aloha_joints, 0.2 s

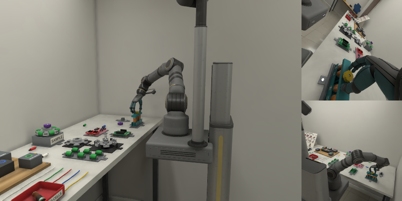R joints 84 43 40 83 9 75 -113, 360 -294 95, 0 0 -100, 49 87 0, 43, tips 13 11 105, 20 67 105, 5 67 105. Torso joints 493. Base. Camera -117 1267 436, 24 -96 -16, -97 -24 0
[1.471, 0.746, 0.703, 1.449, 0.153, 1.317, -1.972, 0.53, 0.013, 0.011, 0.105, 0.020, 0.067, 0.105, 0.005, 0.067, 0.105, 0.493, 0.000, 0.000, 0.000]

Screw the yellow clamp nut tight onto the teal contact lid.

[1.459, 0.756, 0.701, 1.432, 0.140, 1.336, -1.979, 0.53, 0.013, 0.011, 0.105, 0.020, 0.066, 0.105, 0.005, 0.067, 0.105, 0.493, 0.000, 0.000, 0.000]
